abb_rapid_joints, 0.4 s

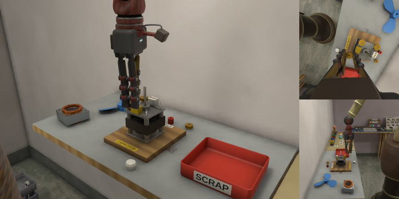R joints -15 11 41 97 0 31 -109, 514 128 163, 0 0 -100, 84 55 0, 22. Torso joints 313. Camera 171 -415 422, 54 75 -38, 80 -59 -1
MoveAbsJ [-14.7,10.6,40.6,97.1,0.1,31.4,-108.6], vmax, fine, tool0;
g_MoveTo 22.2;
Set_torso [313.3];

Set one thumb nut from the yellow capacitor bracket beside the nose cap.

MoveAbsJ [-17.2,11.9,46.8,101.0,0.5,20.4,-106.4], vmax, fine, tool0;
g_MoveTo 14.6;
